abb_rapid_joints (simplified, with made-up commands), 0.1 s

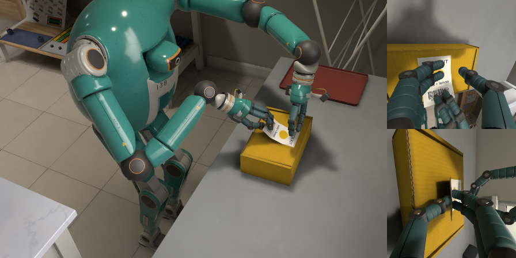R joints 46 28 -42 120 11 -77 55, 514 -12 917, 74 33 -59, 61 4 79, 0, tips 0 -7 144, 12 7 146, -12 6 146. L joints 91 26 -62 54 -87 78 -45, 598 -20 939, 2 -37 -93, 3 -93 37, 26, tips 0 22 145, 12 -21 146, -12 -21 147. Torso joints 470. Base. Camera 836 -963 1835, -39 62 -68, 88 47 -8
T_ROB_R: MoveAbsJ [45.6,28.1,-42.0,119.7,11.2,-77.2,55.0], v10, fine, tool0;
T_ROB_R: g_MoveTo 0.0;
T_ROB_R: Set_thumb [0.0,-6.6,144.3];
T_ROB_R: Set_index [11.5,6.5,145.9];
T_ROB_R: Set_middle [-11.5,5.8,145.6];
T_ROB_L: MoveAbsJ [91.3,26.2,-61.7,53.8,-86.7,77.5,-44.7], v10, fine, tool0;
T_ROB_L: g_MoveTo 25.6;
T_ROB_L: Set_thumb [0.0,21.6,145.1];
T_ROB_L: Set_index [11.5,-20.9,146.2];
T_ROB_L: Set_middle [-11.5,-21.1,147.0];
Set_torso [470.3];
Set_base [0.0,0.0,0.0];

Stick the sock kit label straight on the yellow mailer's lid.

T_ROB_R: MoveAbsJ [45.6,28.1,-42.1,119.7,11.0,-77.2,55.1], v10, fine, tool0;
T_ROB_R: Set_thumb [0.0,3.7,139.1];
T_ROB_R: Set_index [11.5,-2.2,141.8];
T_ROB_R: Set_middle [-11.5,-2.0,142.1];
T_ROB_L: MoveAbsJ [91.2,26.3,-61.7,54.0,-86.7,77.5,-44.6], v10, fine, tool0;
T_ROB_L: g_MoveTo 25.7;
T_ROB_L: Set_thumb [0.0,21.9,145.2];
T_ROB_L: Set_index [11.5,-20.9,146.1];
T_ROB_L: Set_middle [-11.5,-21.0,147.0];
Set_base [0.1,0.0,0.0];
